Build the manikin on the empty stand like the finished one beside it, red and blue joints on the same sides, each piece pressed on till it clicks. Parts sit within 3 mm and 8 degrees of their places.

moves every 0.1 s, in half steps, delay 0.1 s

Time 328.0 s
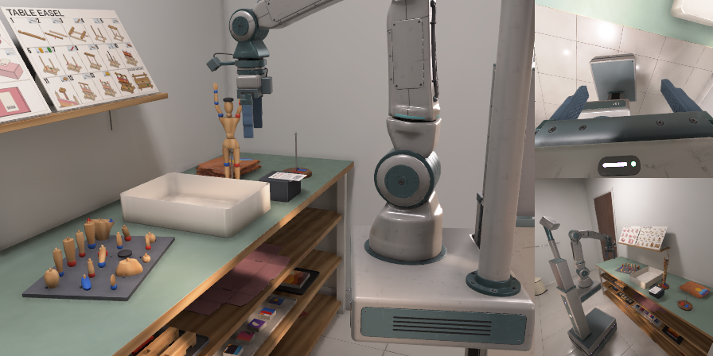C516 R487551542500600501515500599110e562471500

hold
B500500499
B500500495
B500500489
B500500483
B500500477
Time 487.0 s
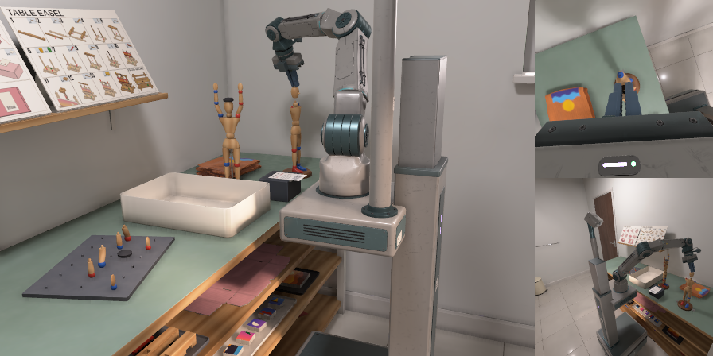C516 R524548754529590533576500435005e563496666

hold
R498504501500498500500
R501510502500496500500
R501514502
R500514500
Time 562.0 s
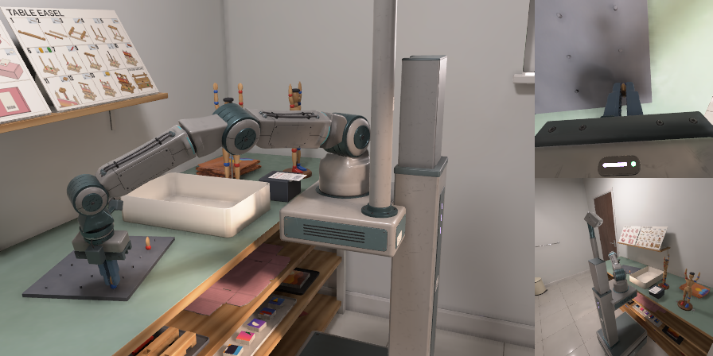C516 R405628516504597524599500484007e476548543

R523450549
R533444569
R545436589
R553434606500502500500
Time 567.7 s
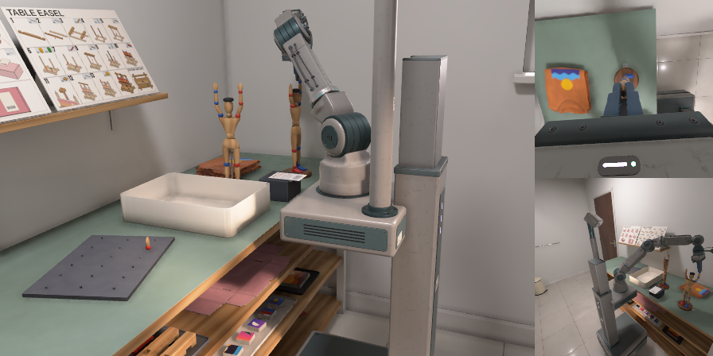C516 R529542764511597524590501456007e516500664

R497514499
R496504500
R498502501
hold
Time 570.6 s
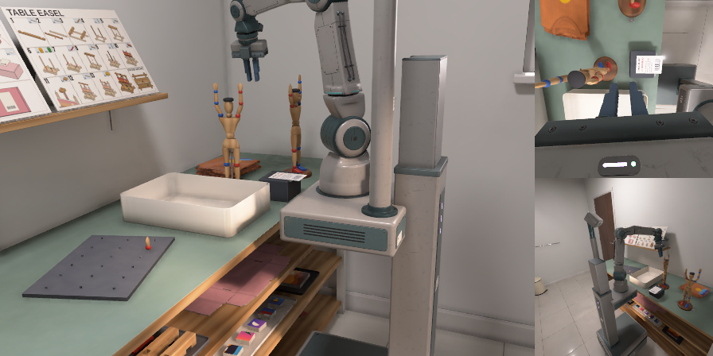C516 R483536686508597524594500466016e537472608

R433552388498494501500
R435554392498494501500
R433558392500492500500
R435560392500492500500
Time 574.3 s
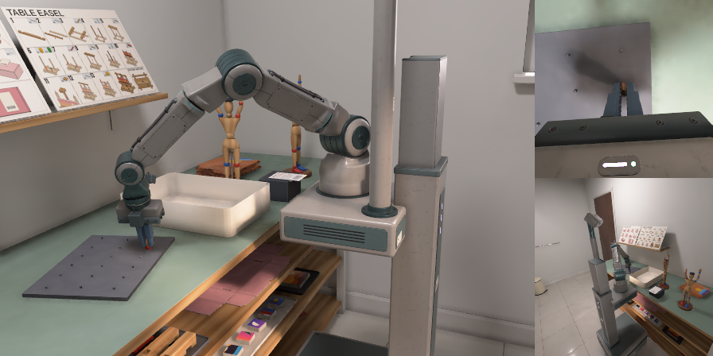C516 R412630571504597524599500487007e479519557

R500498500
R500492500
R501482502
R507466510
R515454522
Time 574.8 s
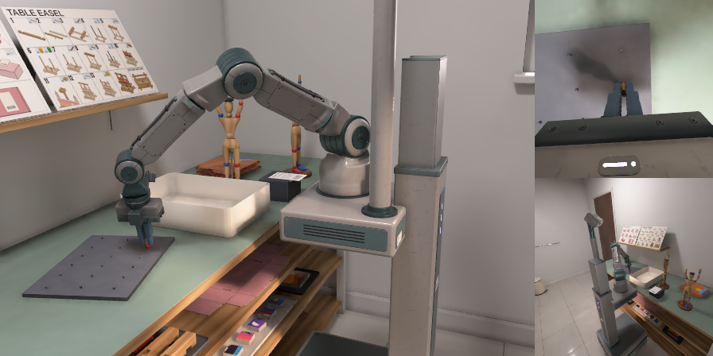C516 R412628571503597524599500487007e480518558

R526442541
R537434558
R548426577500502500500
R554422589
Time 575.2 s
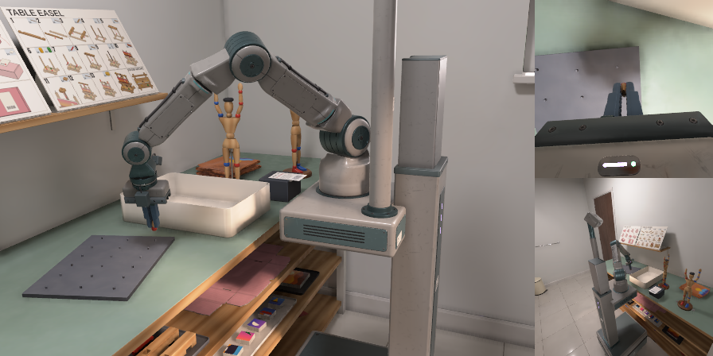C516 R417617579503597524599500487007e486508562

R560422598502504499500
R561426599502506499500
R564428600500506500500
R565428602499506498500
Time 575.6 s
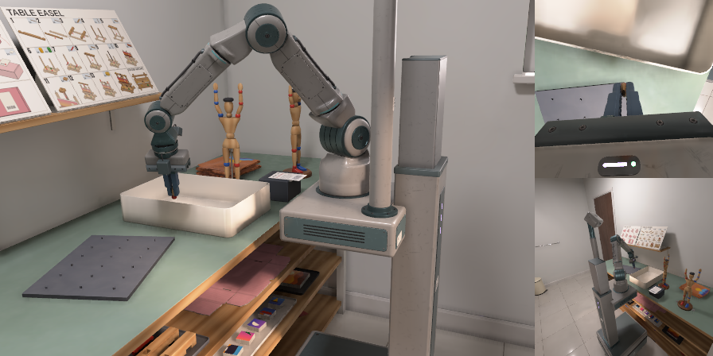C516 R429601599503597524599501484007e497492573

R565430602501508497500
R563432603502508499500
R563434603502508499500
R565434604502508499500
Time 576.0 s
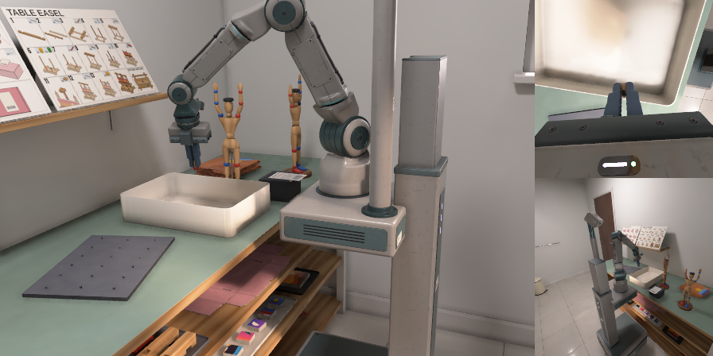C516 R443587620505597523598500479007e510481585

R566438606502508499500
R564438607500508500500
R564438607499508498500
R564440607501508497500
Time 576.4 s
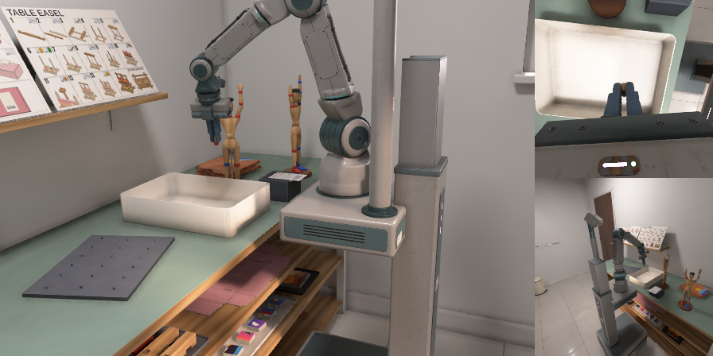C516 R457573642506597523596501474007e524474597

R566442606502508499500
R567444608500508500500
R565444608500508500500
R565446608502508499500
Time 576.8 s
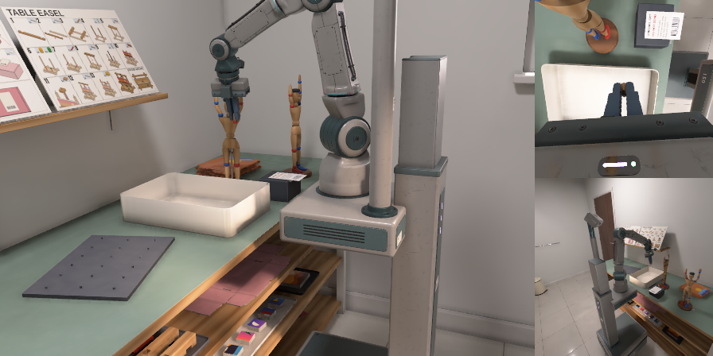C516 R471561665507597523595500468007e534472605

R565448608502508499500
R566450610500508500500e471504505
R566452610500508500500
R564454611502506499500
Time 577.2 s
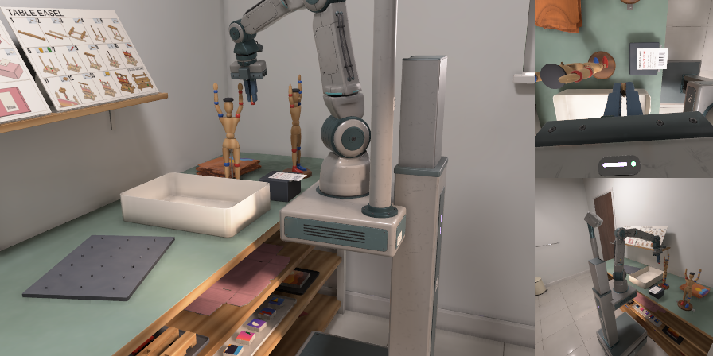C516 R485550688509597522593500462007e534472608

R568458614502506499500
R567462616502506499500
R567466616
R566472615500504500500
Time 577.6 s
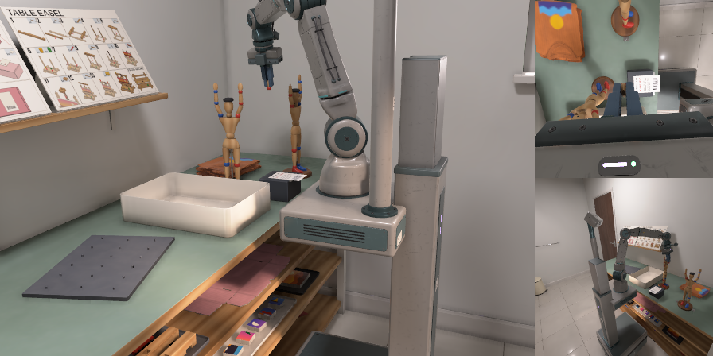C516 R499540711510597522591500458007e521476615

R563482607
R555492596
R545502576
R535508559
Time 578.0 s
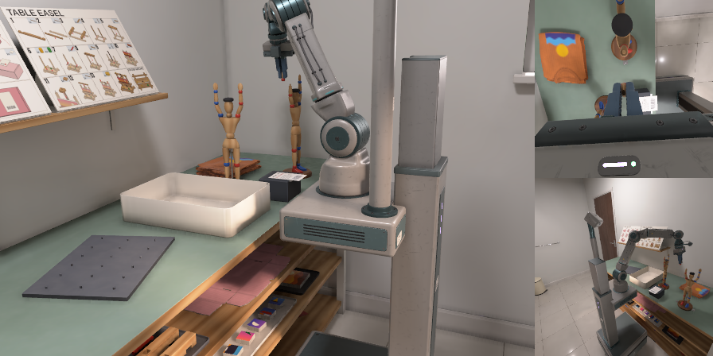C516 R512536733511597521590500457007e513483633

R521510539
R510508522
R504504509
hold
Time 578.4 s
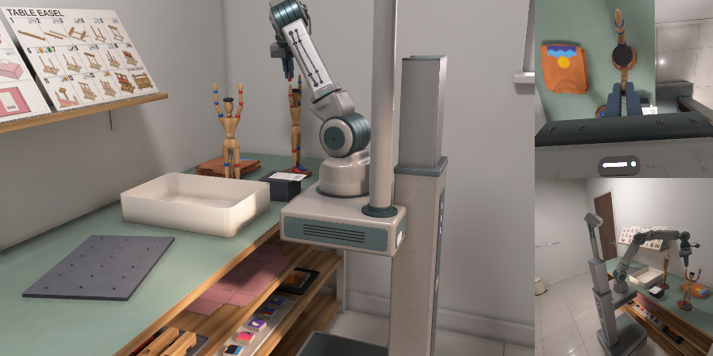C516 R518538743511597522590500457007e513487642

hold
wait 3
R501500497
hold
hold
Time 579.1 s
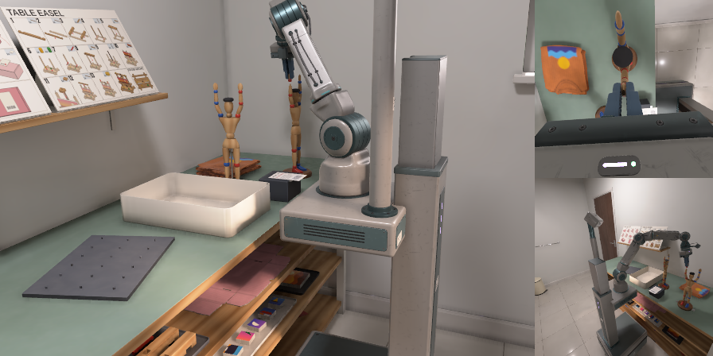C516 R518538743511597522590500457007e513487642

hold
R500504500
R501508502
R501510502
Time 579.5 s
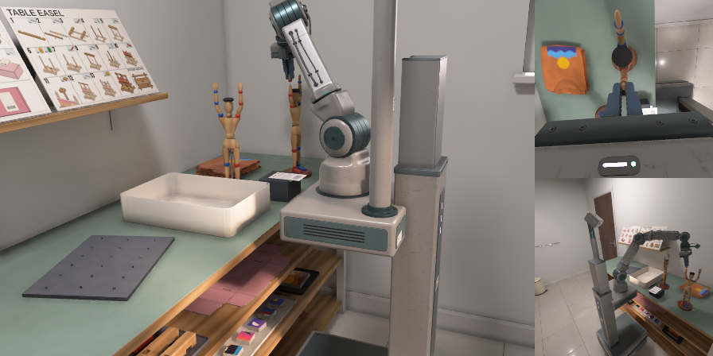C516 R518539743511597522590500456007e513487642

R500512500
R500514500
R498516501
R500524500
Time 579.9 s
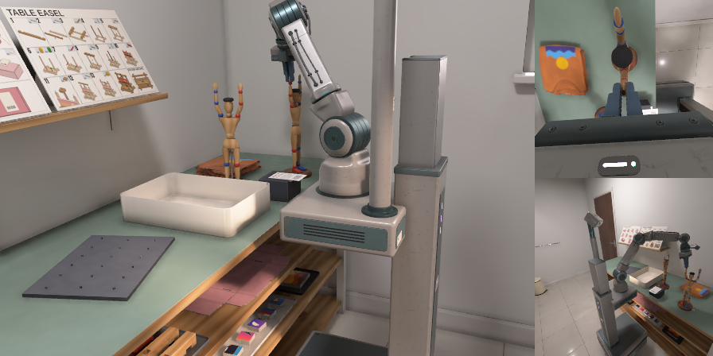C516 R518541743511597522590500457007e512487642

R500528500
R501530502500502500500
R499524503e489506501
R500514504e491508504
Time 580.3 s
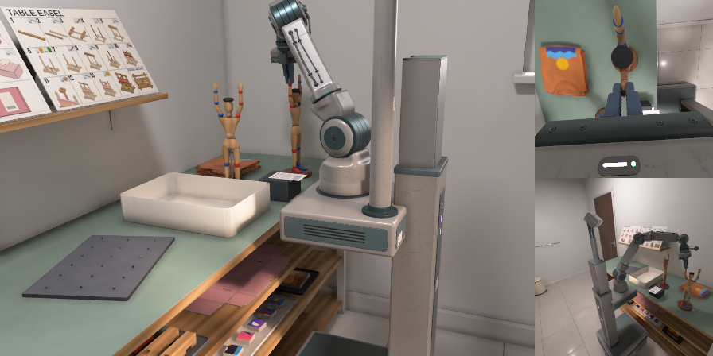C516 R518543742510597523590501456007e512487642

R500504504
R502502504
R501502502
R500502500
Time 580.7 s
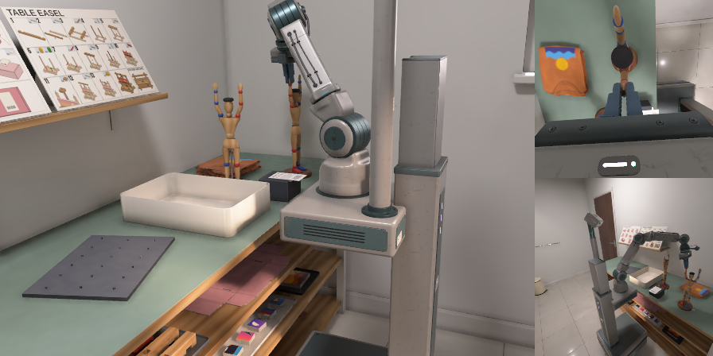C516 R518542743511597522590500456007e511488642

hold
R500502500500500500510
R500502500500500500509
R500500500
R500492500
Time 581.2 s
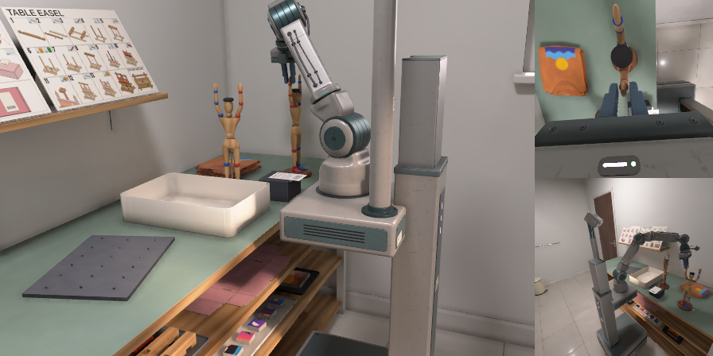C516 R518543743511597522590500456016e511487642

R500484500
R500472500
R500460500500500500540
R497444495500500500540
